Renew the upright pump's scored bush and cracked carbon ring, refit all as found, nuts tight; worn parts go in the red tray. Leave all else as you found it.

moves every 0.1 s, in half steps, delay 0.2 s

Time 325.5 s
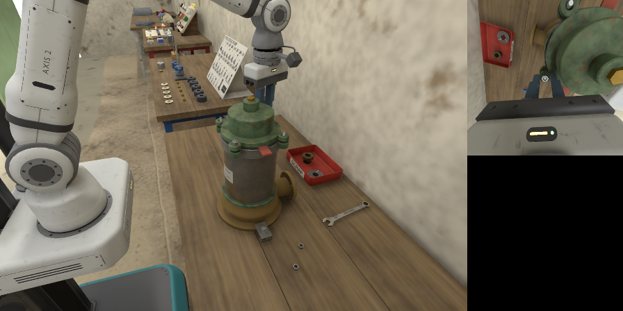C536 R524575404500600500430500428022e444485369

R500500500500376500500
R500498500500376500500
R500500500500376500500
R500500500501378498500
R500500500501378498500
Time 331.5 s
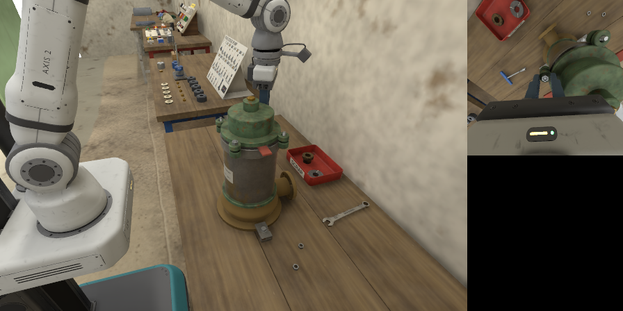C536 R524576404500600500486500401022e444485369

R500500500500376500500
R498498499501378498500
R500498500501378498500
R500500500501378498500
R500500500500378500500
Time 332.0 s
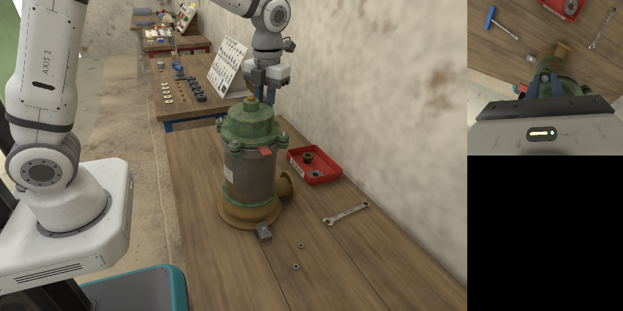C536 R524576404500600500582500443022e444485369

R500500500498378499500
R500500500500378497500
R500500500501378498500
R500498500500378500500
R500500500500384500478
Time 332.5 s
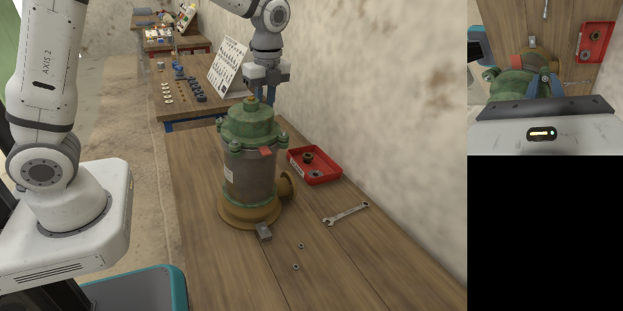C536 R524576404500600500588500548022e444485369

R500500500500426500500
R498500499500472500500
hold
R500500500500508500500
R500500500500550500500
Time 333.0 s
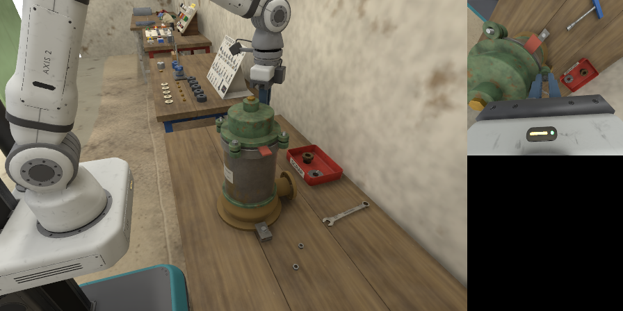C536 R524576404500600500540500592012e444485369

R500500500500594500500
R500500500500616500500
R500500500500622500500
R500500500500622500500
R500500500499622502500
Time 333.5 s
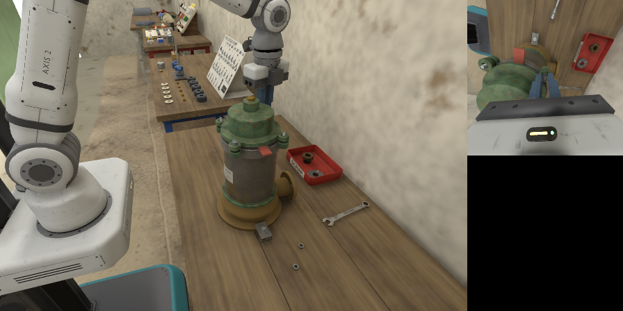C536 R524576404500600500588500548012e444485369

R500500500499622502500
R500500500499622502500
R500500500500622500500
R500500500500624500500
R500500500500624500500
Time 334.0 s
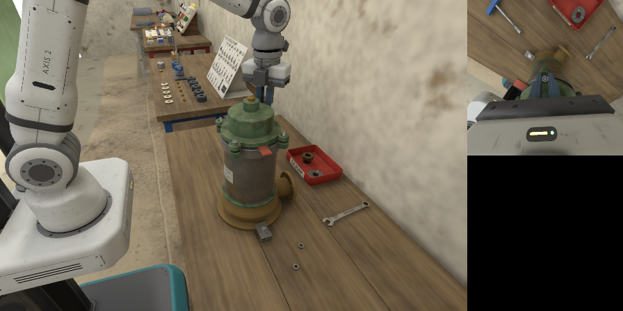C536 R524576404500600500582500443012e444485369

R500500500500622503500
R500500500502622501500
R500500500500622500500
R500500500500622500500
R500500500499622502500
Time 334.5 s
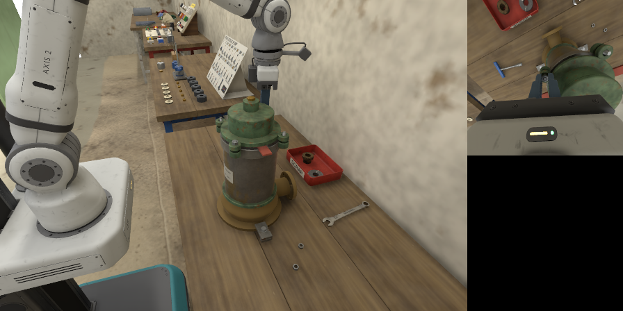C536 R524576404500600500486500401012e444485369

R500500500499624502500
R500500500500624500500
R500500500500622500500
R500500500500622500500
R500500500500622500500
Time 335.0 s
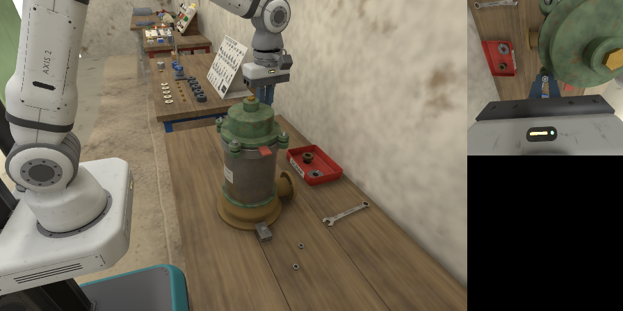C536 R524576404500600500405500469012e444485369

R500500500499622502500
R500500500499622502500
R500500500500614500510
R500500500500574500500
R500500500500530500500
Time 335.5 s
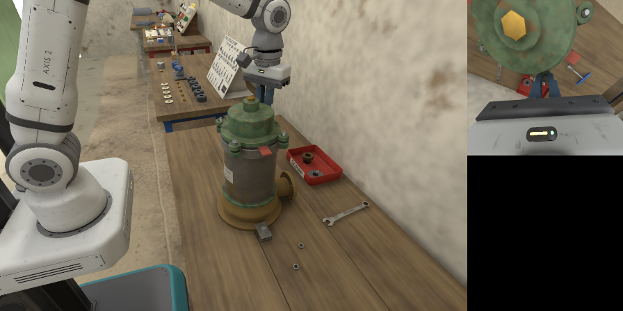C536 R524576404500600500429500570012e444485369

hold
hold
hold
R498498499500450500500
R498498499500400500500
R500500500500378500500
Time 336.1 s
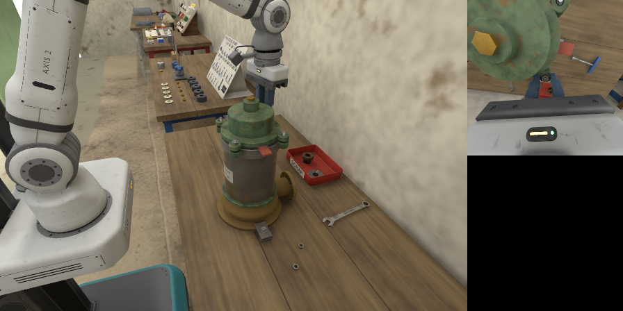C536 R524576404500600500446500584022e444485369

R500500500500376500500
R500500500501376498500
R498500499501376498500
R500500500500376500500
R500500500500376500500
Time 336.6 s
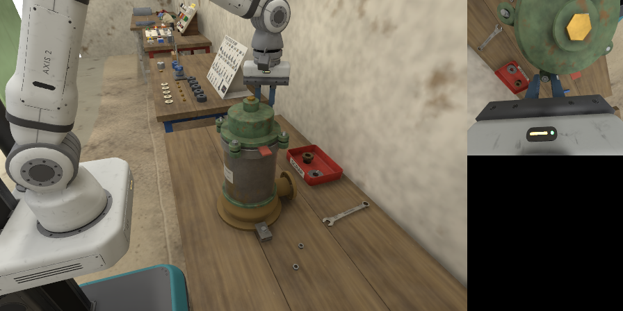C536 R524576404500600500400500499022e444485369

R500500500500376500500
R498498499500376500500
R500498500500376500500
R500500500500376500500
R500500500501376498500
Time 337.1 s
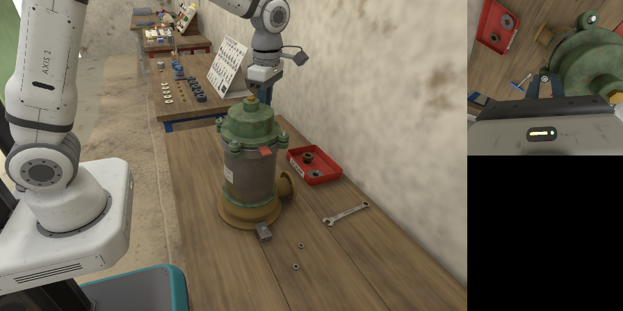C536 R524576403500600500457500410022e444485369

R500500500501376498500
R500500500500376500500
R500500500500376500500
R500500500500376500500
R500500500501376498500
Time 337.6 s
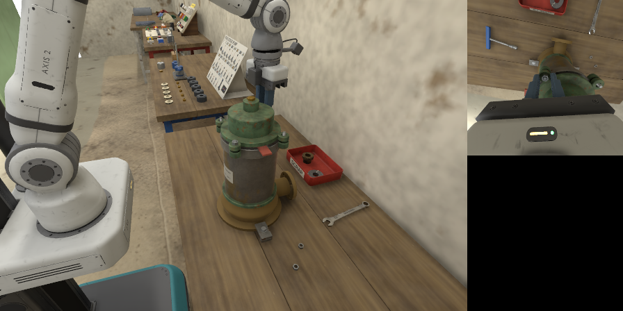C536 R524576403500600500563500422022e444485369

R500500500501376498500
R500500500500378500500
R498498499500378500500
R500498500501376498500
R500500500501376498500
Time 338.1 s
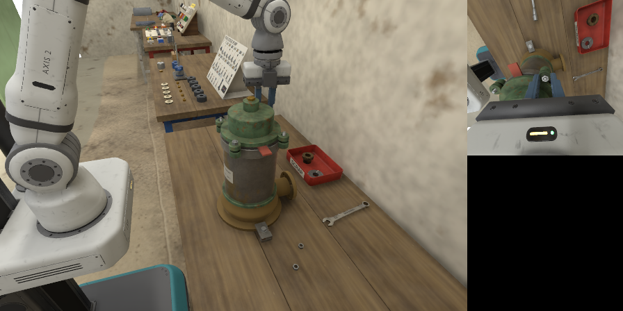C536 R524576403500600500598500522022e444485369

R500500500501384498478
R500500500500426500500
R498498499500470500500
hold
R498500499500508500500
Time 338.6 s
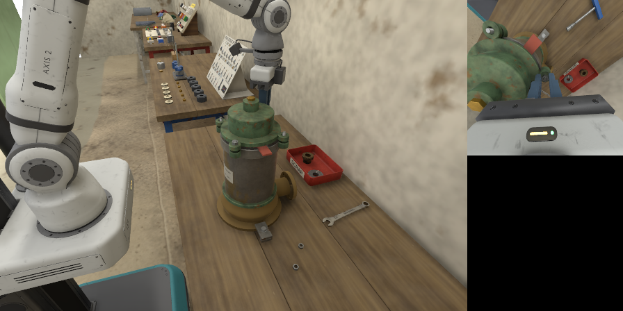C536 R524576404500600500536500593013e444485369

R498500499500550500500
R498500499500594500500
R498500499500616500500
R498500499499620502500
R498500499499620502500
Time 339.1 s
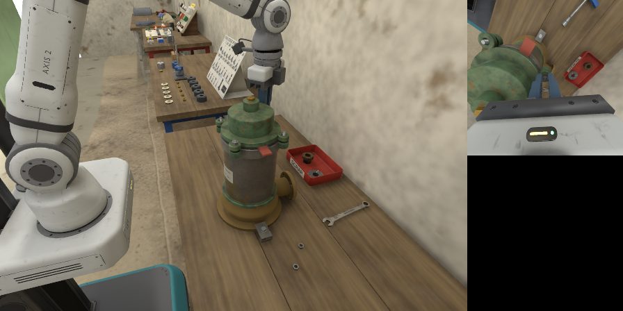C536 R524576404500600500563500578012e444485369

R498500499499620502500
R498500499499620502500
R498500499499620502500
R498500499500620503500
R498500499500620503500
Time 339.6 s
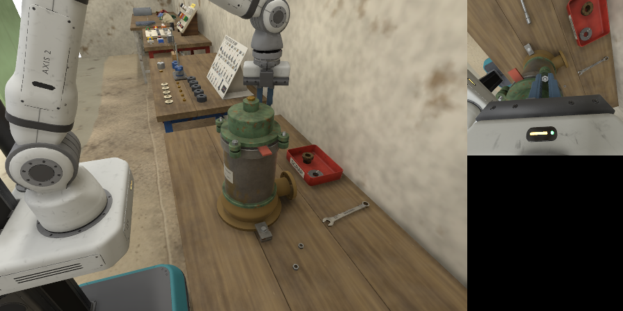C536 R524576404501600500598499481012e444485369

R498500499500620503500
R498500499499618502500
R498500499499618502500
R498500499499620502500
R498500499500620503500
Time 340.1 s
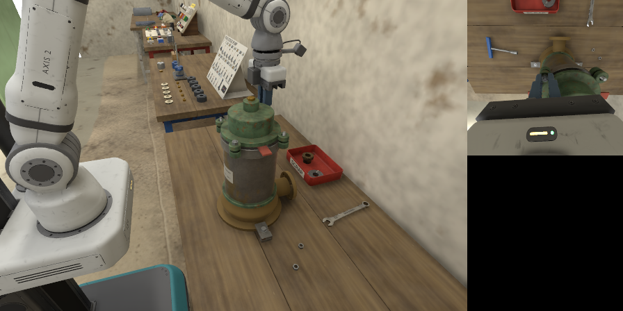C536 R524576404501600500530500405012e444485369

R498500499500620503500
R498500499499620502500
R498500499499620502500
R498500499499620502500
R498500499500620500500
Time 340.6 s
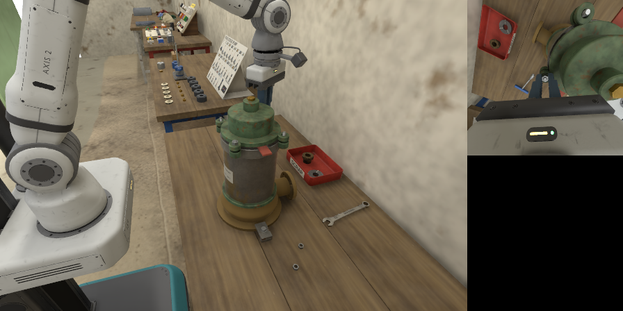C536 R524576404500600500430500429012e444485369

R498500499500620500500
R498500499499620502500
R498500499499622502500
R498500499499614502500
R498500499500574500500
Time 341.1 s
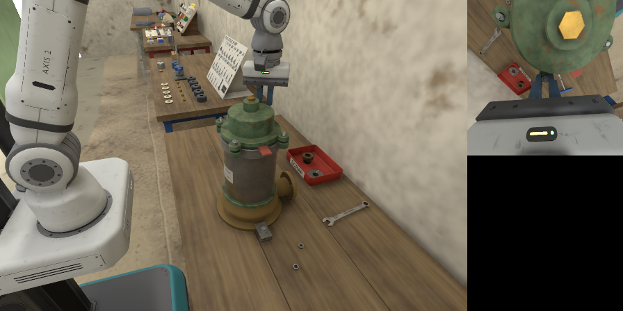C536 R524576404500600500404500528012e444485369

R500500500500530500510
R500500500
hold
hold
hold
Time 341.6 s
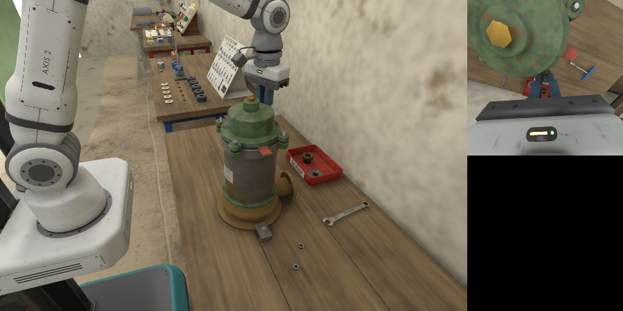C536 R524576403500600500432500573013e444485369

hold
R501482498
R505466496
R522466481
R541478466
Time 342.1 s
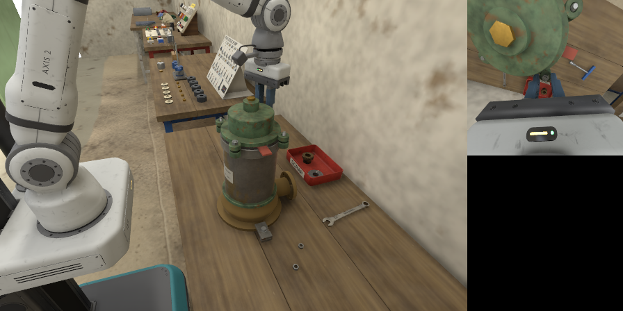C536 R524574403500600500432500573022e444485369

R561496446500492500500
R572510432500480500500
R574526426500454500500
R573536425500430500503
R567544426501416498500
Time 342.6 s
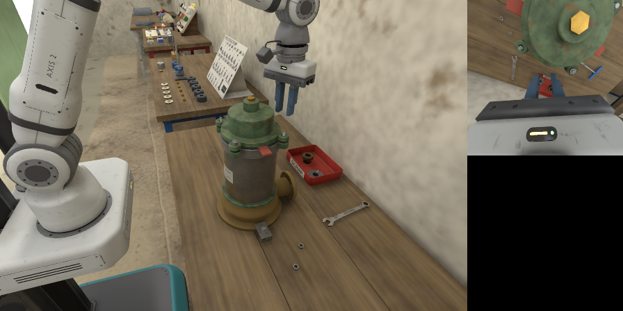C536 R538572391500600500425500566022e451487366

R563548425500412497500
R556556424500412497500
R549564427500412497500
R540572428500414500500
R531576430498414499500
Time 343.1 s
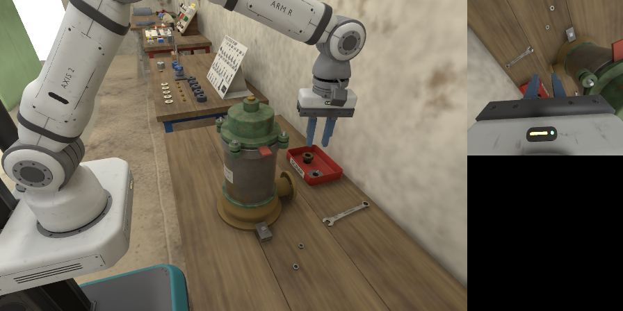C536 R555585371500600500400500496025e466496361

R516584434500412497500
R499588439501412498500
R486592446500412500500
R473594457498414499503
R460594467500414497500
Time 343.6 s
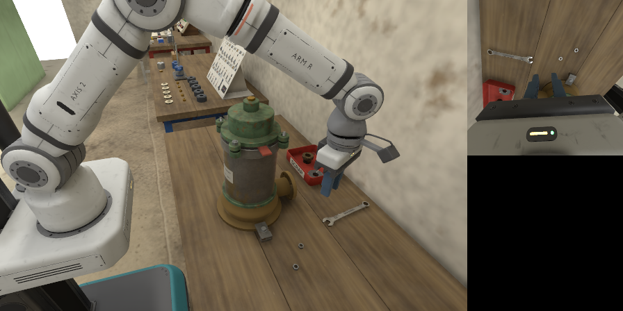C536 R559607354500600501432500427025e476505353

R451590475500414497500
R454580485500424500500
R462568494500440500500
R477552497500464500500
R490536500
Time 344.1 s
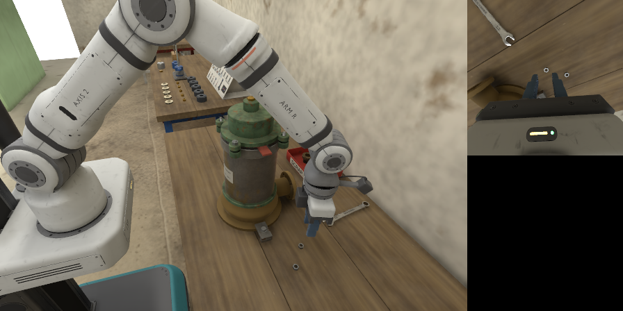C536 R549630347500600500498500400028e480509349

R497516500
R500506500
hold
hold
hold
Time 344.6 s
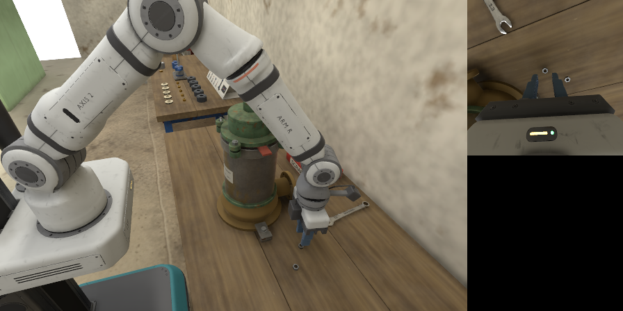C536 R547637347500600500509500400028e482511349

R502514501500500500497
R502528501
R502536501
R500534500
R500528500
R500522500
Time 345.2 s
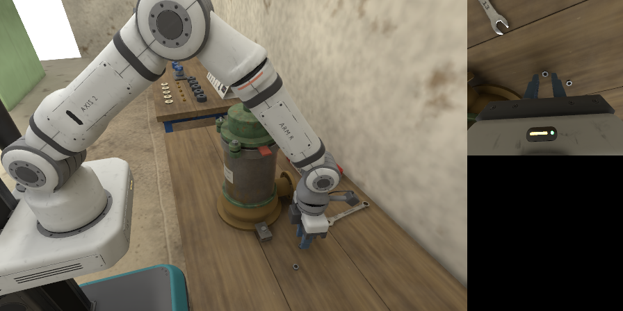C536 R548641347500600500509500400025e485514349

R500512500
hold
hold
R498498499498502499475
hold
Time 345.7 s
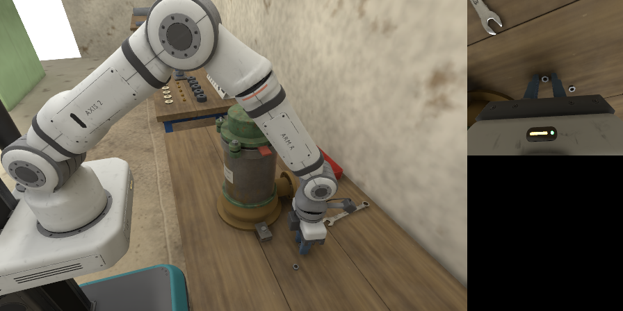C536 R548646347500600500509500400025e487517349

R500500500500500500500
hold
R500500500
hold
hold
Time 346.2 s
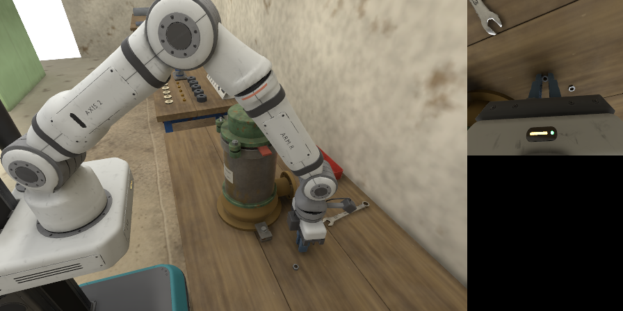C536 R548646347500600500508500400012e487517349

hold
R498480499
R495458496
R489432489
R481414483
R473400482
R468396486
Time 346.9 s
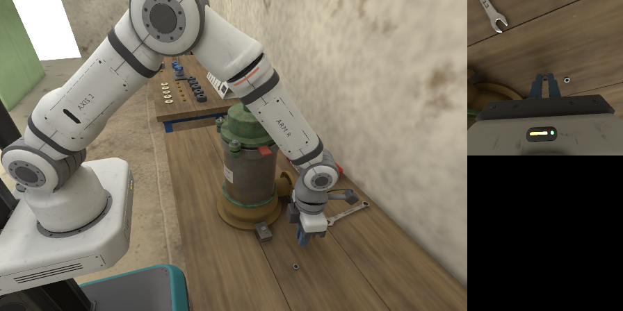C536 R546636345501600500508500400012e483512349

R466396492
R464398498
R459398504500492503500
R460398510499480502500
R458400516500448500500
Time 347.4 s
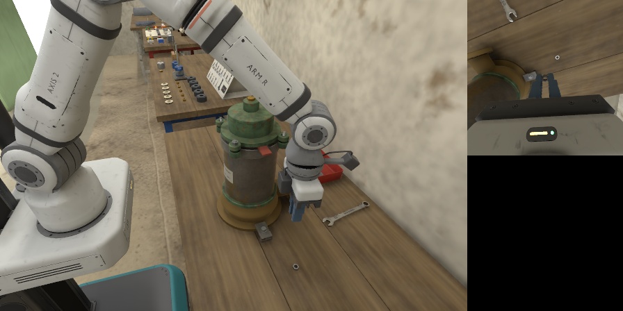C536 R537609343501600500509500400012e465495348

R457404523500414500500
R455406529502396501500
R456408534500392500500
R454410543500392500500
R452412549500392500500
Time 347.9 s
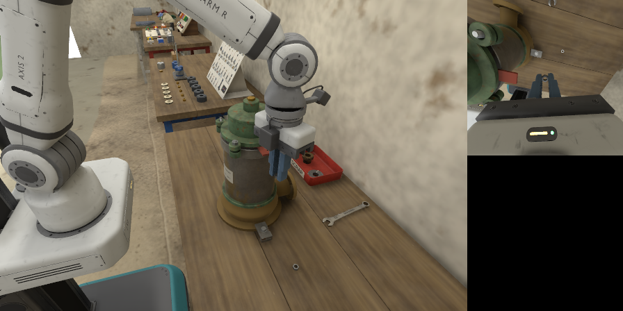C536 R526583348500600500567500426012e445484351

R453418555500392500500
R452424559500392500500
R450432568502392501500
R450440575502392501500
R450450582502392501500
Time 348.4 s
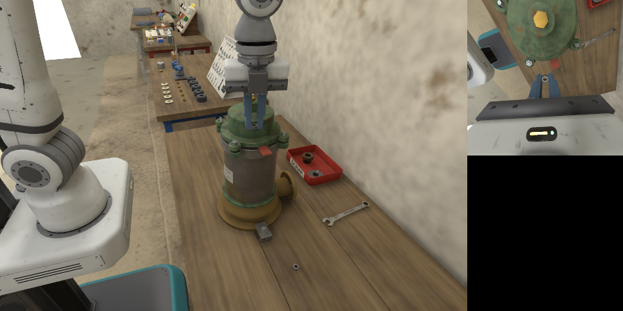C536 R513562362501600499599500514012e425478354

R450464588500392500500
R452488592500394500500
R455514589502394501500
R464544573502398501500
R474568553503404500500
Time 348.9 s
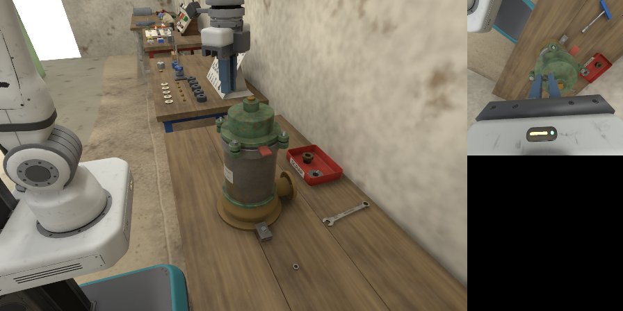C536 R500553385500600499544501590012e414476355

R487574530503422500500
R495562514502442501500
R499546504500468500500
R500534500
R498518499
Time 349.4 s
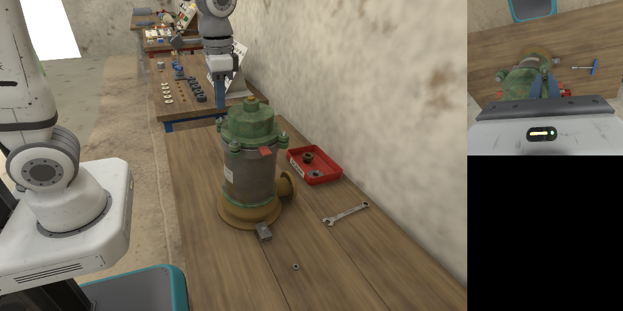C536 R495568395500600500475500597012e416477358

hold
R500500500
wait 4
R498508499
R498516496
R498520496
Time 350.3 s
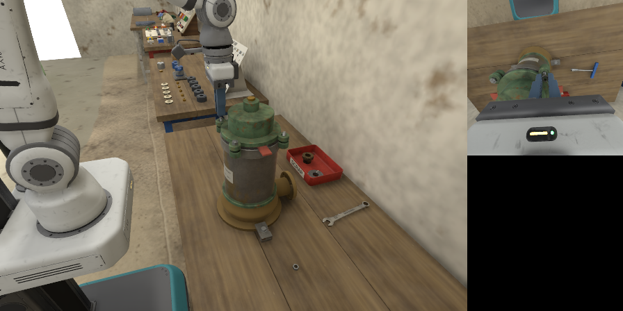C536 R495572395500600500473500596012e418477358

R500516500500508500500
R499510502500550500500
R500508500500594500500
R500508500500620500500
R500508500499626502500
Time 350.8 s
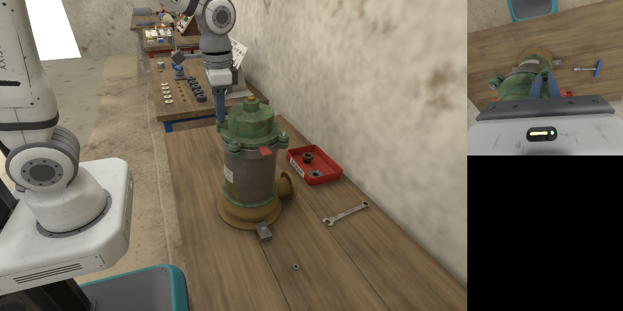C536 R495575394500600500487500599012e419477359

R500508500500626503500
R500508500499624502500
R500508500499626502500
R501508498499626502500
R500508497499626502500
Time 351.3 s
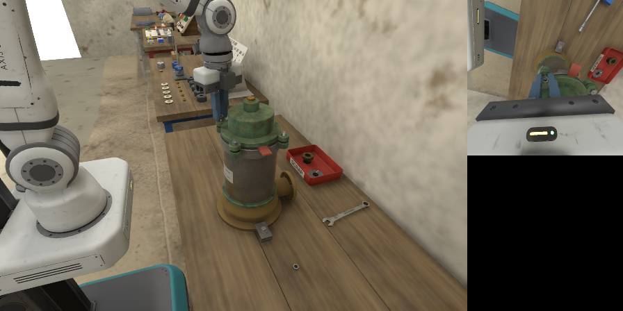C536 R495575395500600500582500557012e419477359

R500506497499626502500
R500506497499626502500
R498506499499626502500
R498506499499624502500
R497504498500624503500
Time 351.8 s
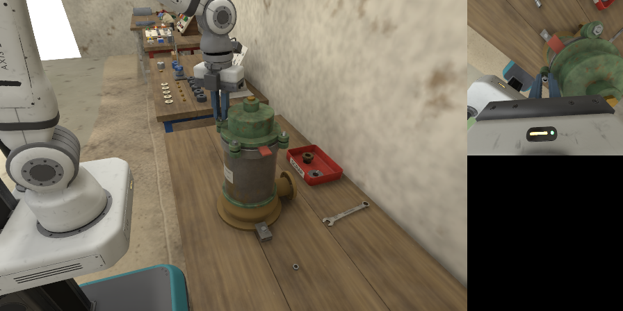C536 R496575395501600500587499451012e419477359

R497504498500626503500
R497504498500626503500
R496504499499626502500
R496502499499626502500
R496502499500626503500
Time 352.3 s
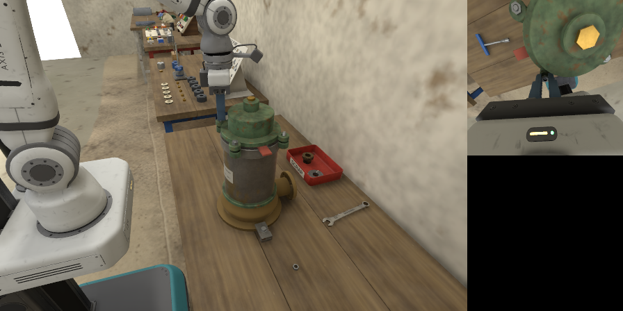C536 R496575394501600500494500400012e419477359

R497502500500626503500
R496502502500626503500
R496502502499626502500
R496502502499626502500
R496502502502624501500
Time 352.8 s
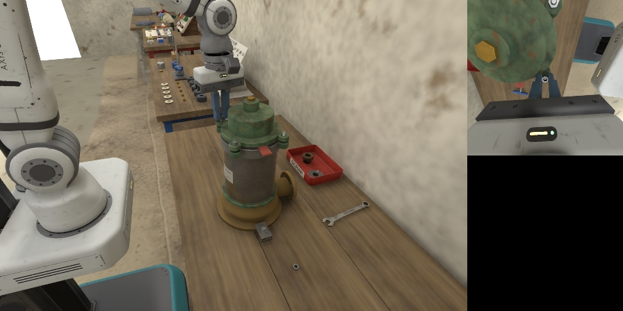C536 R496575394500600500407500463012e419477359

R498502503502624501500
R499502502500618503510
R499502502499576502500
R499502502500530500500
hold
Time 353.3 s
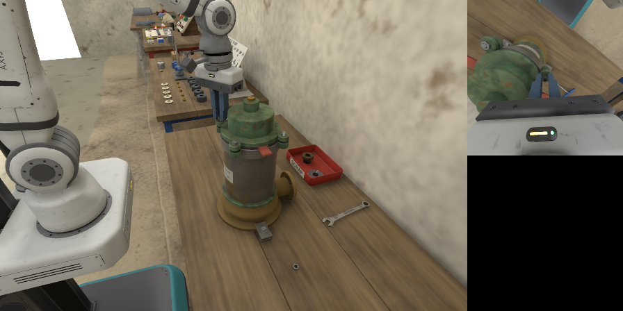C536 R495575394500600500425500566012e419477359

hold
hold
R500498500500452500500
R500498500500402500500
R502500501500380500500
